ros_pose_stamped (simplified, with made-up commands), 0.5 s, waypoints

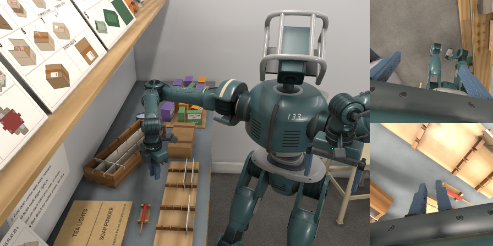R 364 -354 123, 1 -1 -100, 23 97 -1, 18. L 340 241 343, 0 0 -100, 0 -100 0, 110. Base. Camera 1158 356 943, -71 -50 -49, -57 82 -3
right_pose: {position: {x: 0.3645, y: -0.3545, z: 0.1231}, orientation: {x: 0.117, y: 0.993, z: -0.005, w: 0.005}}
right_gripper: {position: 0.0178}
left_pose: {position: {x: 0.3402, y: 0.2405, z: 0.3428}, orientation: {x: -1.000, y: -0.001, z: 0.000, w: 0.001}}
left_gripper: {position: 0.1100}
base: {forward: 0.0000, left: 0.0000, turn_left: 0.000}

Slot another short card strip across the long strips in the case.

right_pose: {position: {x: 0.3721, y: -0.2302, z: 0.1207}, orientation: {x: -0.173, y: 0.985, z: -0.005, w: 0.004}}
left_pose: {position: {x: 0.3401, y: 0.2407, z: 0.3425}, orientation: {x: -1.000, y: -0.001, z: -0.001, w: 0.001}}
